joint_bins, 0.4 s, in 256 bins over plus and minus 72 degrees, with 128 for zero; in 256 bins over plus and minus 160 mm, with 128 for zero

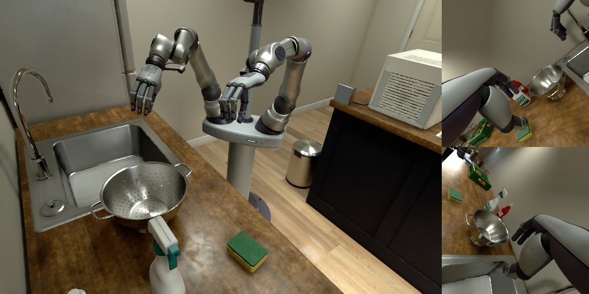R joints -17 29 74 -45 27 16, 704 -189 1160, 40 -9 -91, 88 31 36, 56, tips 17 15 137, 26 87 138, 5 88 138, -15 89 134. L joints -24 29 77 -46 22 18, 691 105 1188, 48 0 -88, -80 41 -43, 56, tips 17 -15 137, 26 -88 138, 6 -88 138, -15 -88 134. Camera 1387 289 1547, -80 -25 -55, -32 94 5

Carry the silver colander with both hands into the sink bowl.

132 146 106 155 120 90 135 128 128 128 128 128 128 128 128 128 128 128 128 132 151 111 119 112 128 135 128 128 128 128 128 128 128 128 128 128 128 128
